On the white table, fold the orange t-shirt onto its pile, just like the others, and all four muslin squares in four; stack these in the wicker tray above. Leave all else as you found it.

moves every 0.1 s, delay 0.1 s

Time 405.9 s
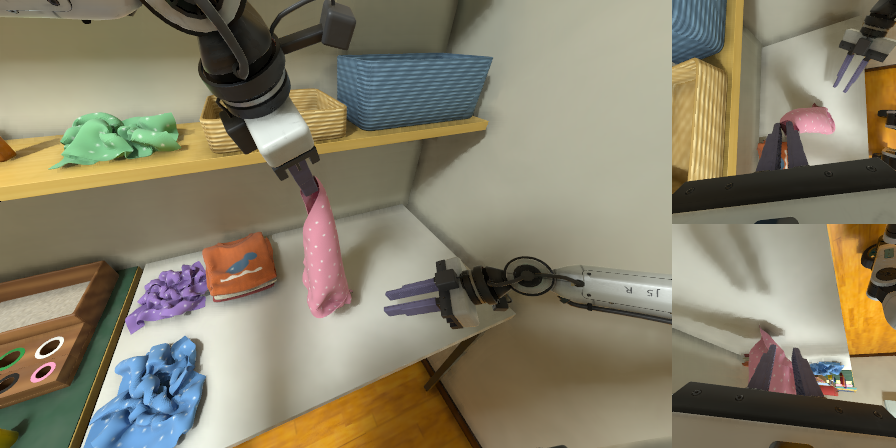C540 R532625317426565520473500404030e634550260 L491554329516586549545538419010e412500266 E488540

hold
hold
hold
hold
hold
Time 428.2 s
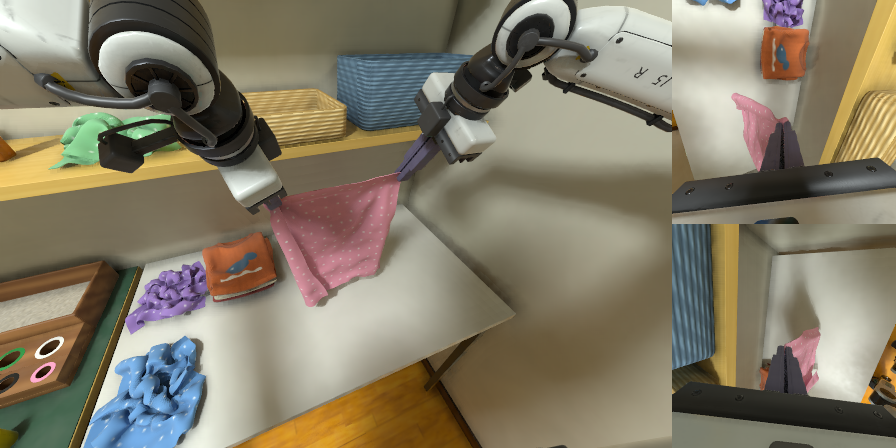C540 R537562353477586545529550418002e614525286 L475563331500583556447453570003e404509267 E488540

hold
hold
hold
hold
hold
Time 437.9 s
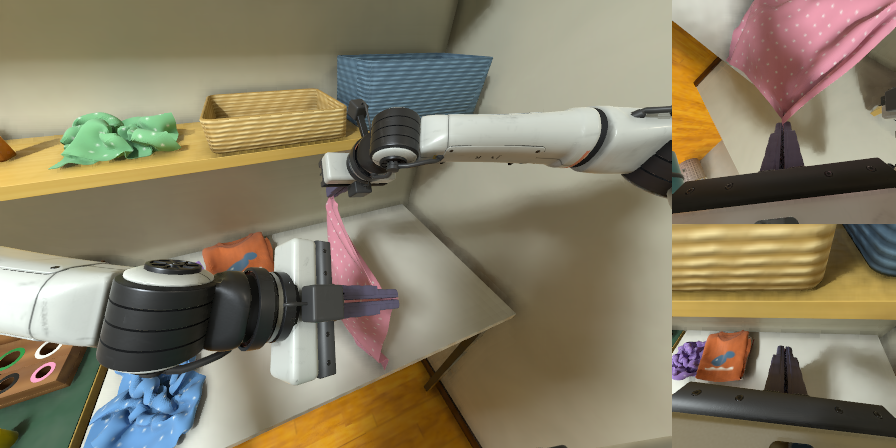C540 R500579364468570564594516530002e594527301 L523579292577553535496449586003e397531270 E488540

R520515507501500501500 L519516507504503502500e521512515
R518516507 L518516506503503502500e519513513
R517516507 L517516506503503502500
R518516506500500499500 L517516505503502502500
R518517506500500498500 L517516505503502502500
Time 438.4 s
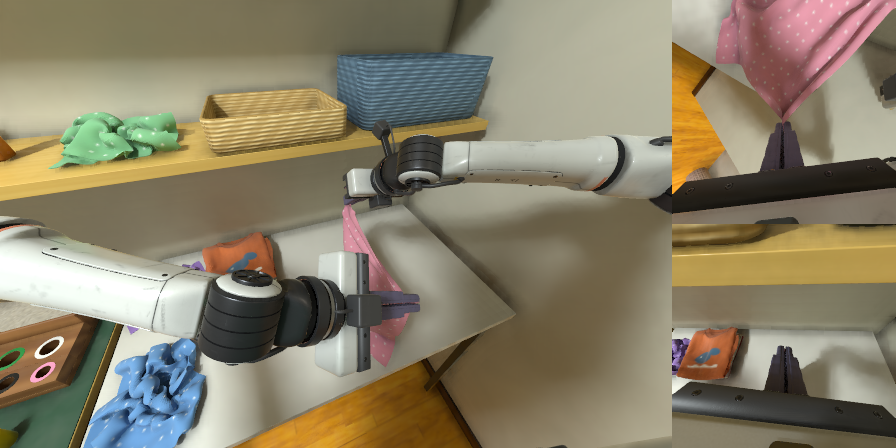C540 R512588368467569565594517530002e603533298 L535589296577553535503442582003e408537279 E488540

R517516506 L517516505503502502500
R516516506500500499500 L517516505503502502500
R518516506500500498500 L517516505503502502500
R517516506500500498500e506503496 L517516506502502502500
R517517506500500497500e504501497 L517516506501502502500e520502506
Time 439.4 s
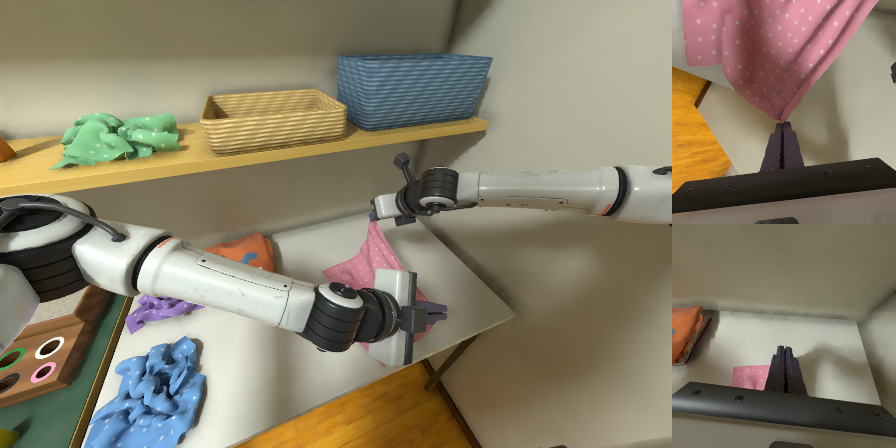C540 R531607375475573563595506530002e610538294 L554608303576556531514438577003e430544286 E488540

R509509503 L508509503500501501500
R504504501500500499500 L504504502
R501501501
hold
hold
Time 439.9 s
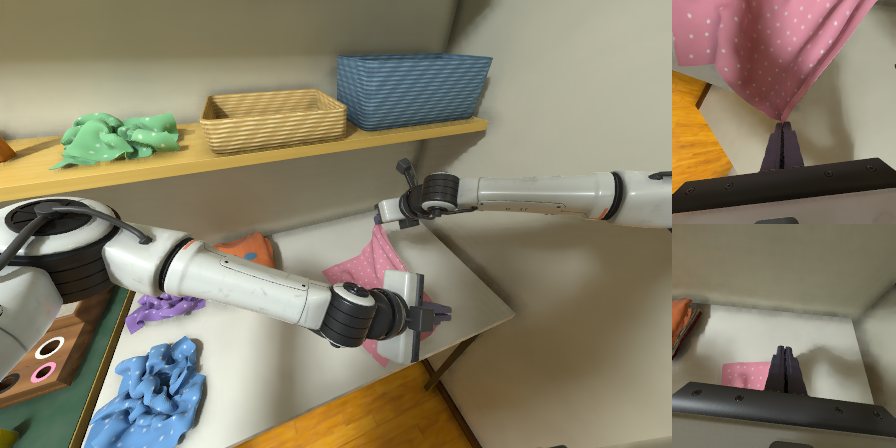C540 R534610376477574563595504530002e610540293 L557611304576557530515439577003e435546287 E488540

hold
hold
R500500500
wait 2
R501499500500499500500 L503495501
R502499501 L507490502
R503498502500498500500 L510487504501499500500
R503498502501497500500 L512486506502499500500e514484500
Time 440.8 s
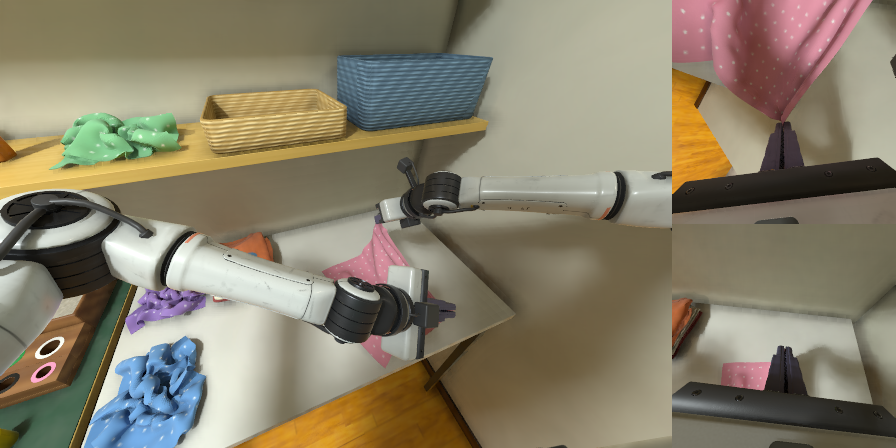C540 R535610376476574563595504531002e610540293 L559608304576557531515438577003e437544287 E488540

R504498502501497500500e505500496 L513488506502499500500e517481500
R505499502501497501500 L514491506502499500500e516487500
R505499503501497501500 L514494507502500500500
R504502502500497500500 L514499507502500501500
R505501503500496500500 L515501507
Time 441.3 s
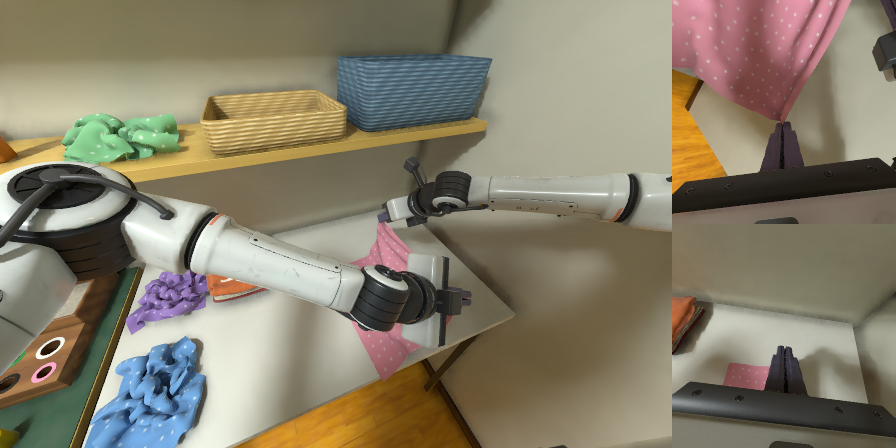C540 R537609377472573562593504537002e613540291 L566604308575556534514436575003e445537287 E488540

R506501503500496500500 L515503506501501500500
R506502503500496500500 L515506507501501500500
R506503503500496500500 L515508508502501500500
R505503502500497500500 L512508506
R503502501 L508506504e509508499
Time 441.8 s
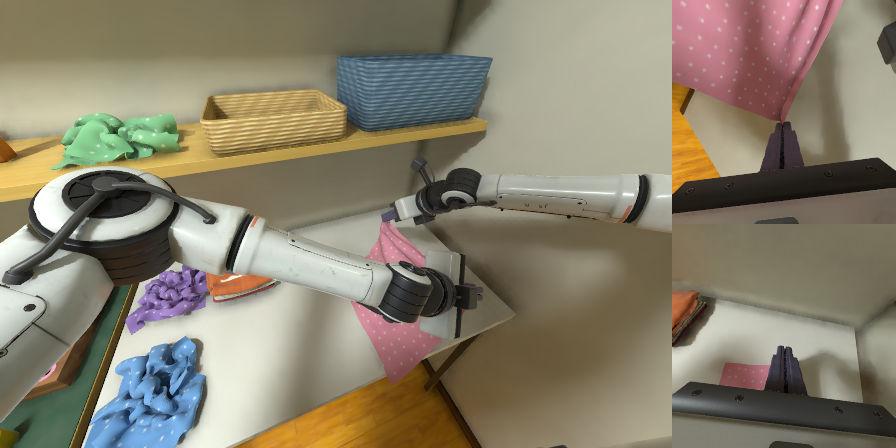C540 R540610379468573560590504544002e615540289 L575606312576556534516434573003e454538286 E488540

Re501500499 L504503501e503508500
Le502502500
Le501499500
L500501500
hold
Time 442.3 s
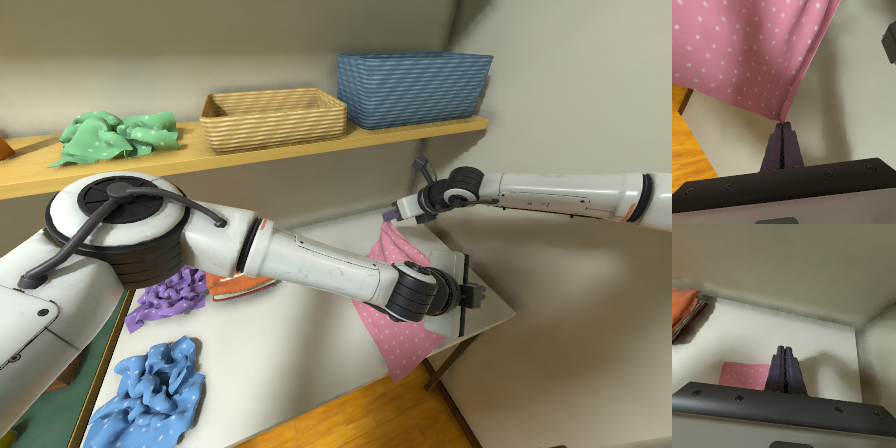C540 R541610379468573560590504544002e615540289 L576607312576556534516434573003e456539286 E488540

L500500500500500501500
hold
hold
R500500500500499500500
hold
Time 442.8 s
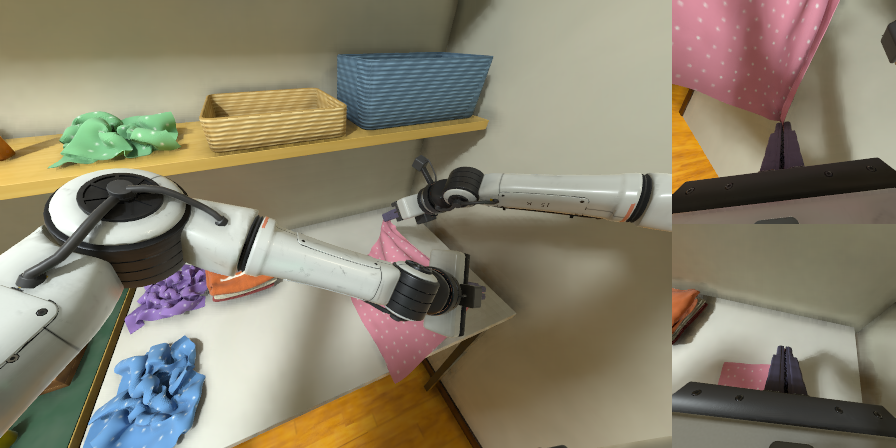C540 R541610379467573560590504544002e615540289 L576607312575556534516434573003e457538286 E488540

hold
hold
R497504498500500498500 L497505498e496508501
R494507496500500495500e491498508 L493510496499499500500e492512502
R490511494500500492500 L489514494497498500500e489514503
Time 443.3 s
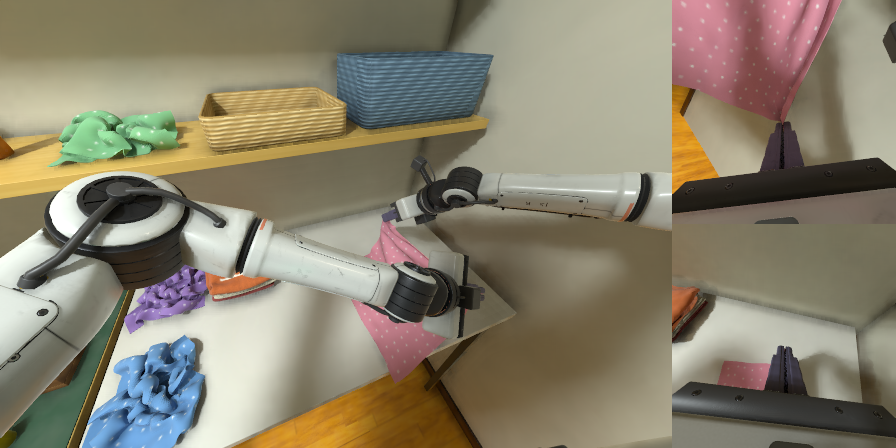C540 R540610378469574559589502545002e615539289 L575608312575557534516434573003e456539286 E488540

R487513493499500491500 L486517493497498501500
R487515492499501491500 L485520491497499501500
R487515492499501490500 L485518492497498500500
R487515491498501490500 L485518491497498500500
R486515491498502491500 L484517490496498501500
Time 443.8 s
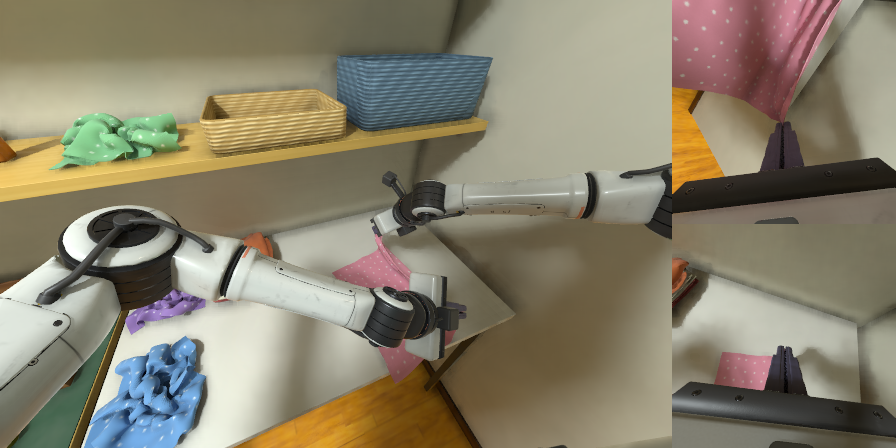C540 R534618375481579558589488544002e606540296 L569617308574559534514438577003e449549287 E488540

R486515492498502491500 L484517489496498501500
R486516492498502491500 L484516490497498500500
R486516491497502492500 L483516490497498500500
R486515491498502492500 L484516490497498500500
R486515491498502492500 L485516490497498500500
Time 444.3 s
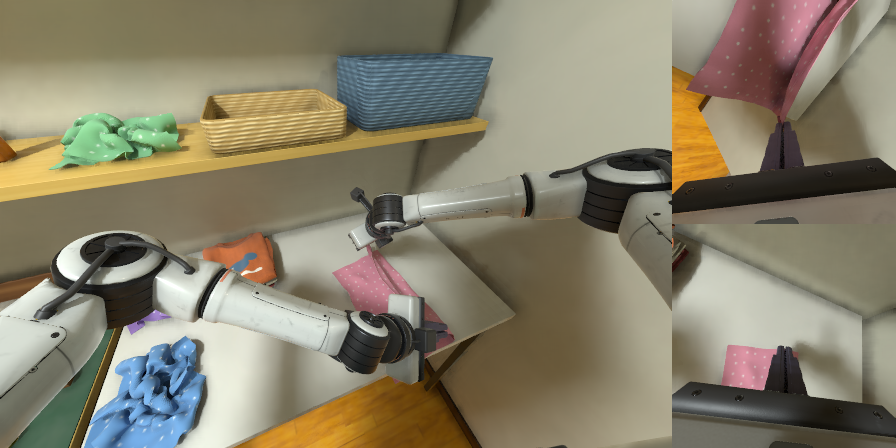C540 R525628370498584555587475542002e591542305 L559628302572561533511443582003e442557286 E488540

R485516491498502492500 L484517489497498500500
R485515491498502493500e468504508 L483517490497498499500
R485515491498502493500 L484516490497497499500
R485515491497503493500 L484516489496497500500e482523490
R486515490497503493500 L484515490496498500500e478530485
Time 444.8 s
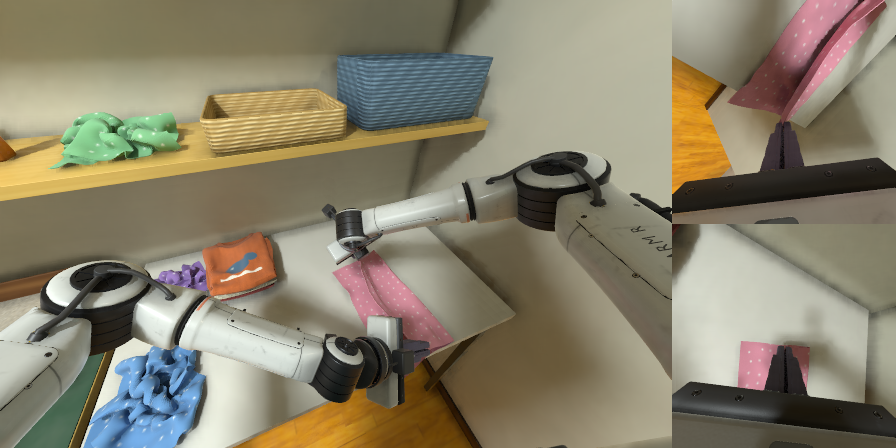C540 R518635365511585551585465540002e574544310 L550636297571562533507448585003e433566283 E488540

R485514490498502493500 L483515490497497499500e477534481
R485515491498502493500 L483515490496496499500e477533478
R485514491498502493500 L482514490495496499500e478531476
R485513491499502494500 L482513490496497499500e479527475
R488510492499502495500 L486510492497497499500e484520479
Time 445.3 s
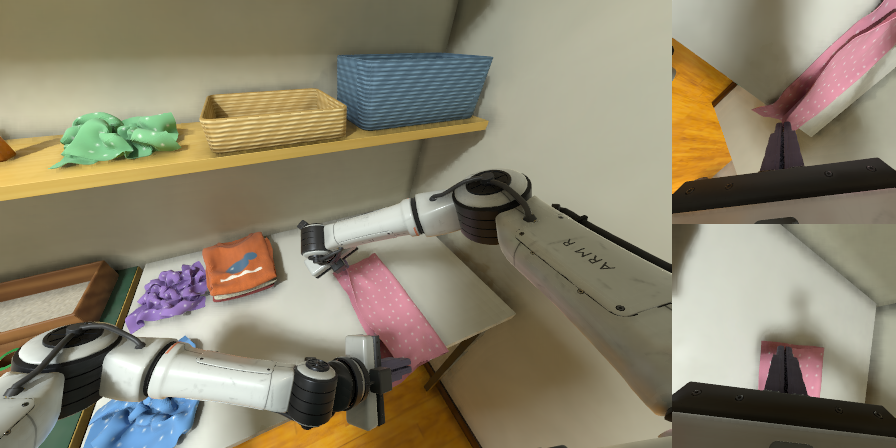C540 R509644360527585546581455537002e556551310 L540644291570564532500455590003e421583273 E488540

R491507494499501497500 L491507495498498499500e490513486
L496504497
L499501499499499500500
R500499500500500500500
L500500500500500500500
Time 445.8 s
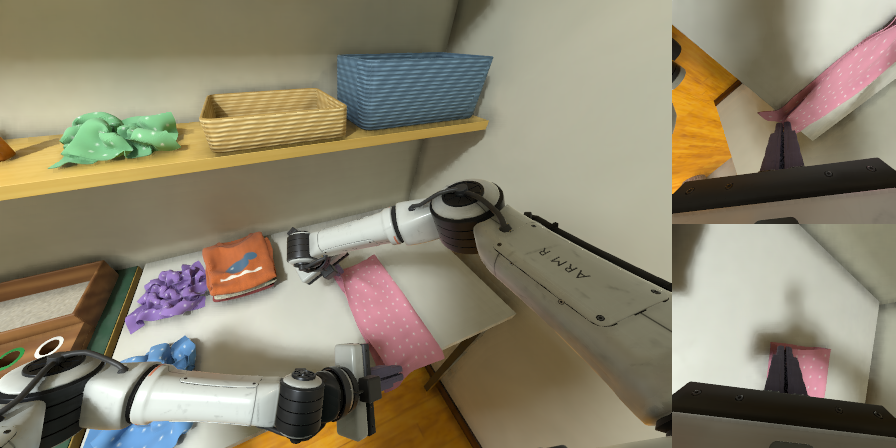C540 R505647358530584545580452537002e549554309 L536647289569565532498458591003e415589266 E488540

hold
hold
hold
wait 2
R500500500500500499515 L499500499500500500507
R500500500500500499518 L498500499500500500517
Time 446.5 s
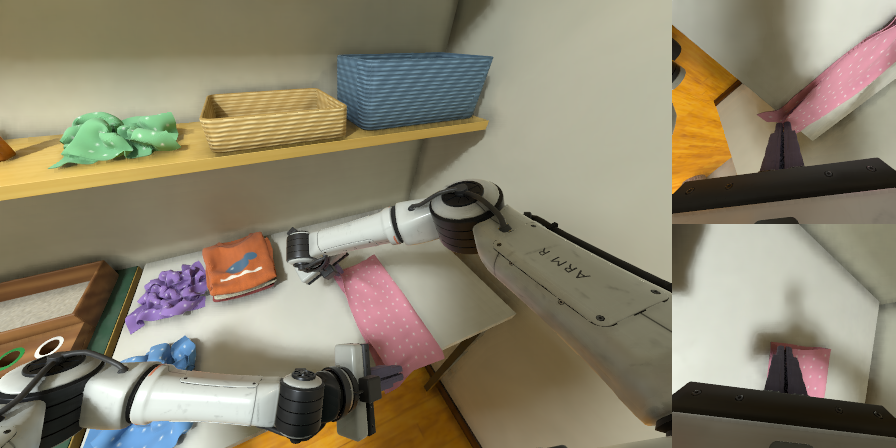C540 R505646358531584544580452537002e548554309 L536647289570564532498458591003e415589266 E488540

R500500500500500500500 L497499499
L497499499
R499499500 L497500499
L498500499
R499500500
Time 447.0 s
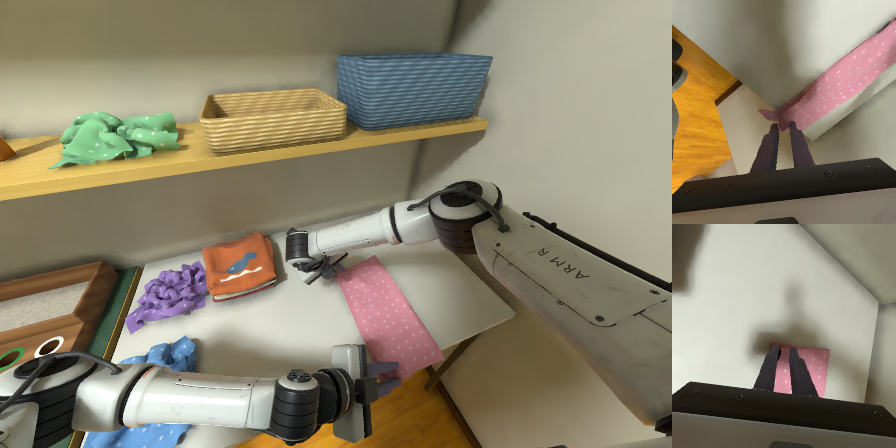C540 R505646358531584544579452537020e548554309 L535647288569565532498458591020e414589266 E488540

Le499503497
hold
hold
hold
R495498499 L495498497
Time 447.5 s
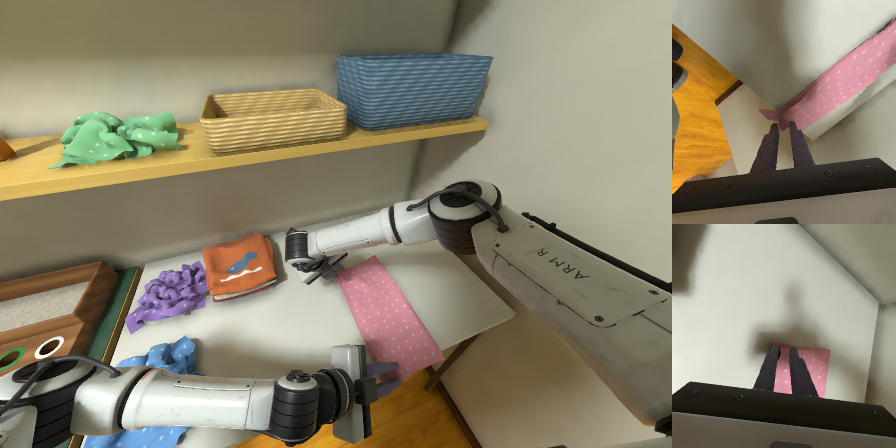C540 R505646358531584544579452537020e548554309 L535647288570564532498458591020e414590265 E488540

R490496499 L490495494e489501493
R487493498500501501500 L486493493e486498493
R487490497499502502500 L485491492499499500500e486490499
R488488495497504504500 L484489493497498502500e488481507
R489488494495506506510 L484487495495497503510e491477511
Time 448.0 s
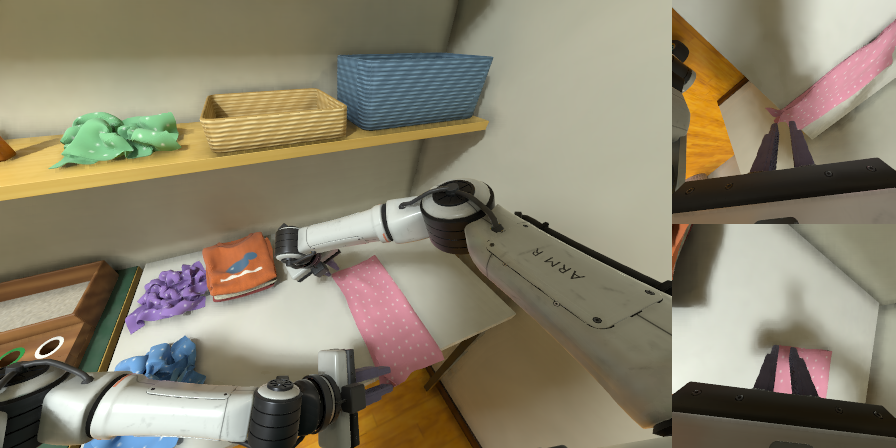C540 R499643356530585543581454535020e544553308 L528643285569565532497459591020e408588263 E488540

R491486493495507507500 L485486497494497503500e492477511
R493484492495507507500 L485485498494497503500e493474512
R494482491495507507500 L486482500495497503500e495469514
R496482491495507507500 L487481501495497503500e496470511
R498485493496505506500 L490485502495497503500e496478507
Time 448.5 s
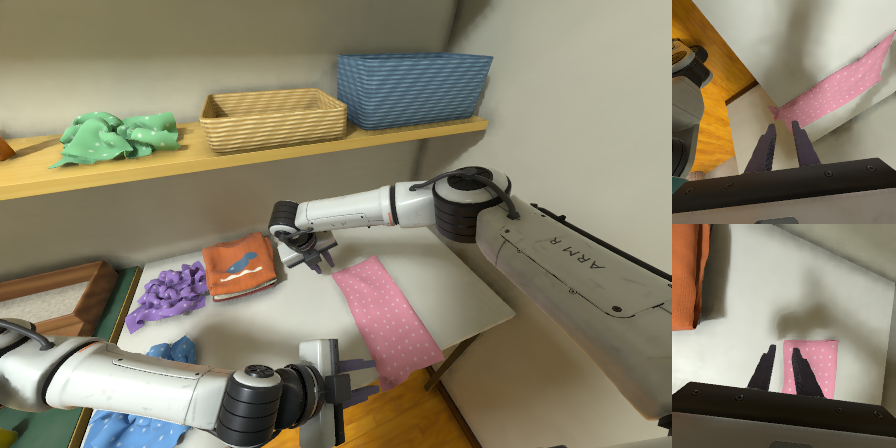C540 R495635353524592532590467529030e547549309 L520635284564571529493467594030e403574269 E488540

R500489495497504504500 L494490502e498486504
R500495497 L497495501
L499498501499500500500
R500500500
hold
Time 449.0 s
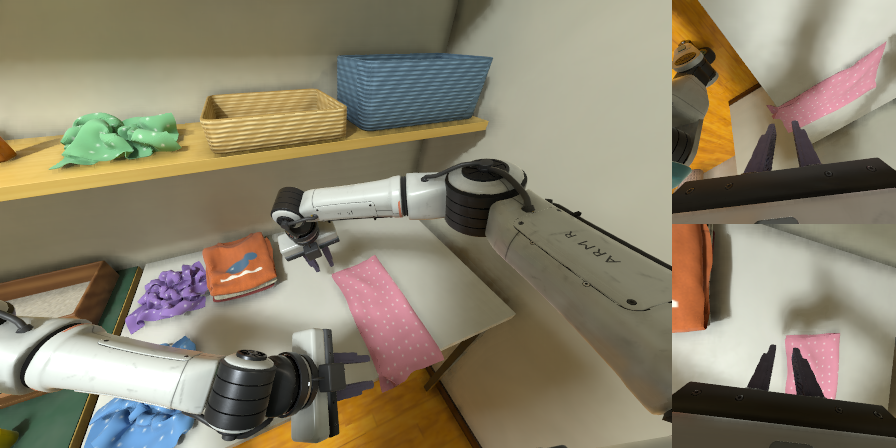C540 R495630350519594527593474524030e551547310 L517630284561574527492472596030e402567271 E488540

R501500500 L500500500500499500500
R503499500500502501500 L499499502498496500500
R506499500499504501500 L499498503495493499500
R509498500499506502500 L498498505492490498500
R511498501499508502500 L497497506489487498500
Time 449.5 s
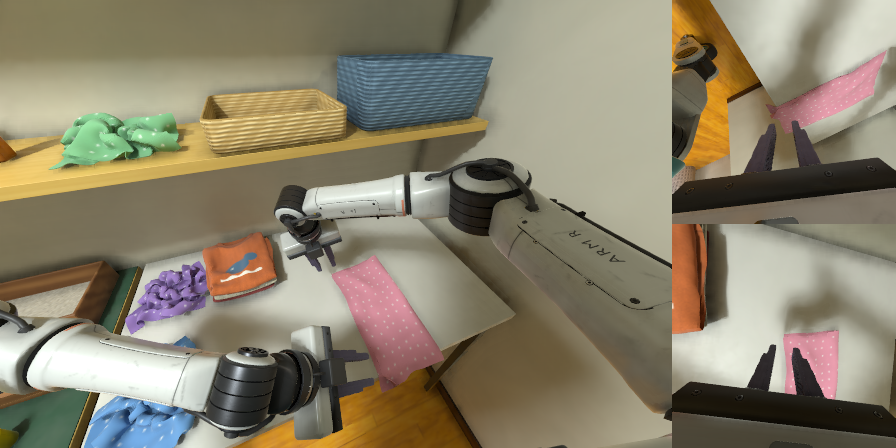C540 R496630350519595525595475521030e552547310 L517630285560575528484477596030e402567271 E488540

R512498501499508502500 L497496507488485498500
R512498500499508502507 L498497507489485498507
R513498499498508502500 L498497507489486498500
R512499499498508502500 L498497507489486497500
R512499500499508502500 L497498507489486497500
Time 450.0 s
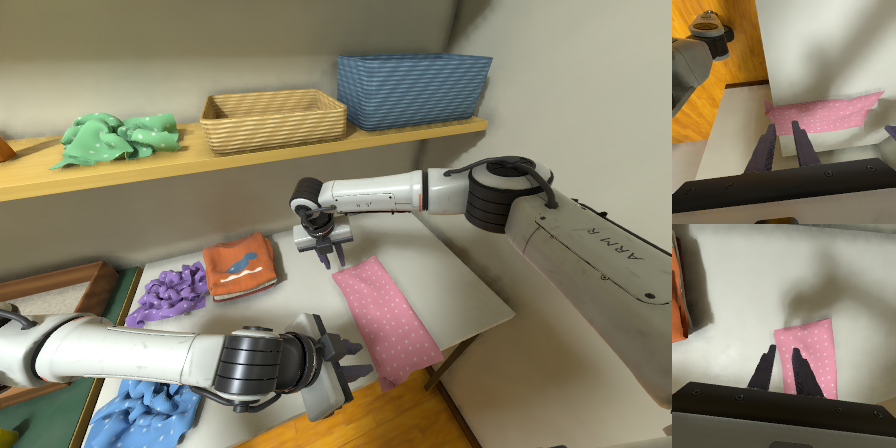C540 R503629350519596520598480506030e558546311 L515628289555579527457499590030e403569271 E488540

R512499499499508502500 L497498506489485498500
R512499499499508503500 L498497507489485498500
R512499499499508502505 L498498507488486498506
R511499499499508502500 L498499506488486497500
R511500499498508502500 L498499506489486497500
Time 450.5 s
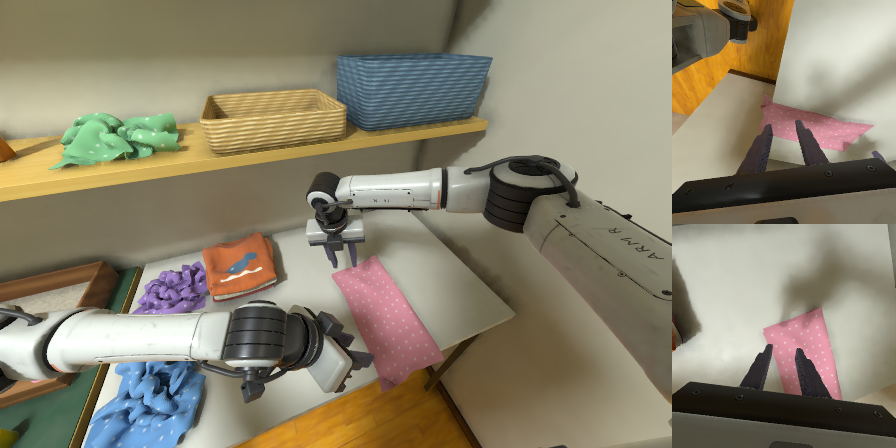C540 R509628350517597516598484493042e565546311 L514627293552582524436518575043e404570271 E488540

R512500498498508502500 L498499506489486498500
R512500498499508502500 L499499507489485498500
R511500498499508502500 L499500507490485498500
R511500498499508502507 L498501507490485498506
R512500498499508502500 L498500507491484499500
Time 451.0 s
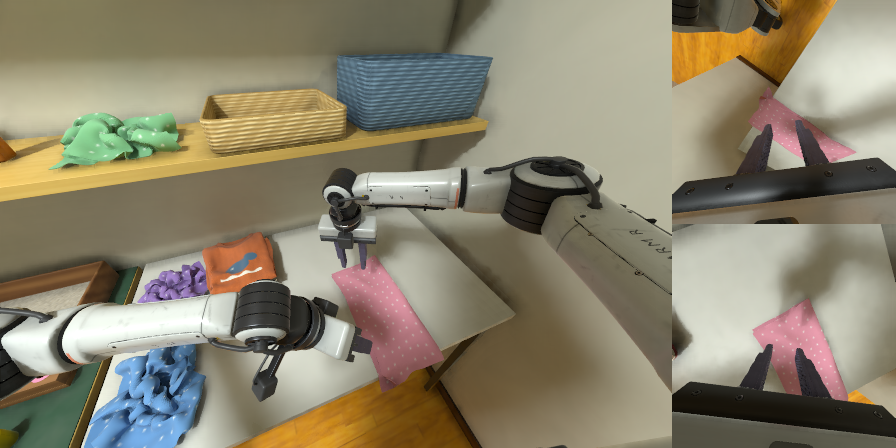C540 R516628348515598511596488476042e572546310 L513627297549585520419536546043e406572272 E488540

R512501497499507502500 L499500508491484499500
R512501497498507502500 L499501509492484499500
R512501497498508502500 L498501508492484499500
R512501497499508502500 L499501508492484499500
R512501497499507502507 L500501508492483499507
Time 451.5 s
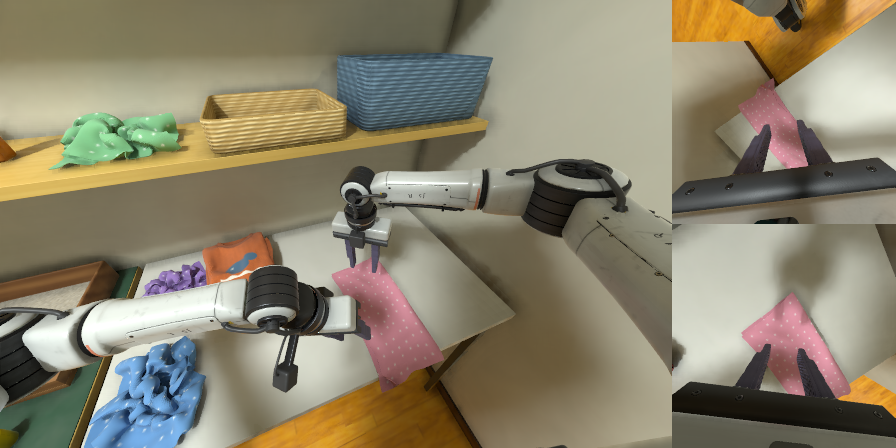C540 R522628347512599507593491464049e579547308 L512627301545587520411542515049e409574272 E488540

R512501496499507502500 L500501508491483499500
R512501496499508502500 L500501508491484499500
R512501496499508502500 L500502508492484499500
R512502496499507502500 L500502509492484499500
R511502496499507502500 L501501508492484499500
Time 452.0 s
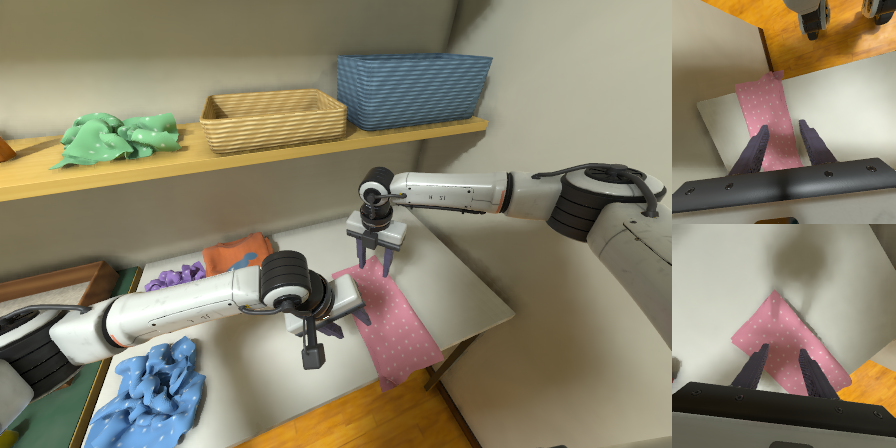C540 R529629345509600503586494449056e587547306 L512628306539590518413543476056e413576274 E488540

R511502496498508502507 L501502507492483499507
R510502495498508502500 L501502507492483499500
R510502496499507502500 L501501508492484499500
R509502496499507502500 L502501507492484499500
R508502496499508503500 L501502506492484499500
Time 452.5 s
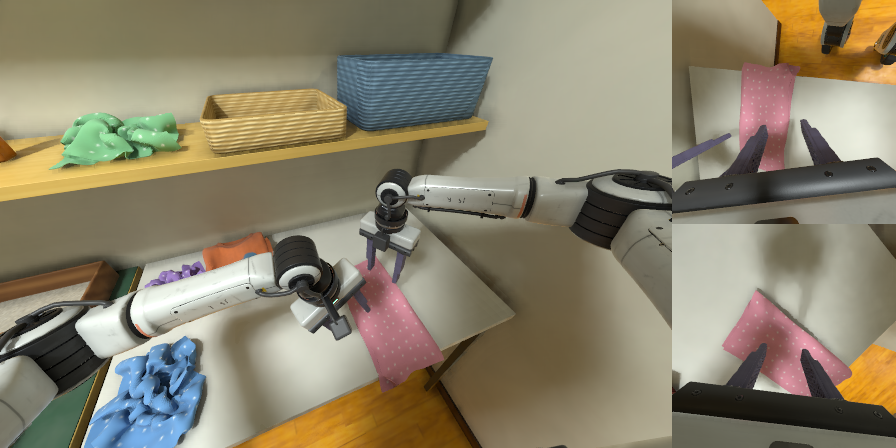C540 R535630342505600500578496438063e594548303 L513628310536592515427538443063e418577275 E488540

R508502496499507502500 L501503506493483499500
R508502496499507502507 L501503506494483500507
R507503496499507502500 L501503507494483501500
R507504496499506502500 L501504507495482500500
R507504496499506502500 L501505506495482500500
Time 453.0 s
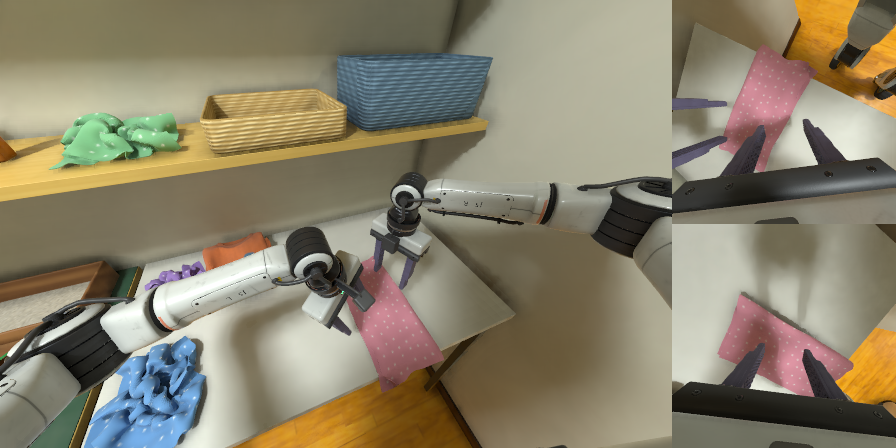C540 R539632340500600498569499427070e600549300 L514630313531594514450528418070e423579276 E488540

R506504496499507502500 L502505506495483500500
R506505496499507501500 L502505506495483501500e513506500
R506505496499506501506 L502506506494482501507
R506505497499506502500 L502507506495482500500
R506506497499507502500 L502507506495482500500
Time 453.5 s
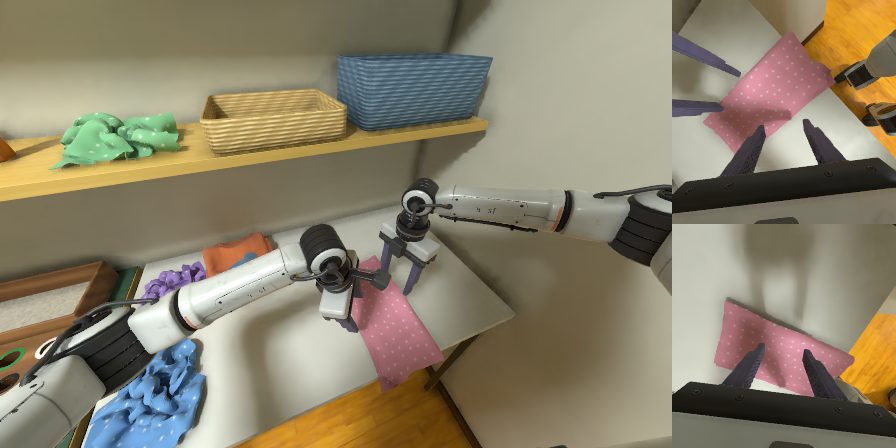C540 R543634338497600497559499419070e604551297 L515633317525596513482518403070e430581276 E488540

R506506496499507502500 L502508505495482500500
R505506496499506502514 L503508505495483501514
R504506496499506502500 L502508505495483501500
R505507496499507502500 L503508505495483500500
R504507496499507502500 L503509504495482500500
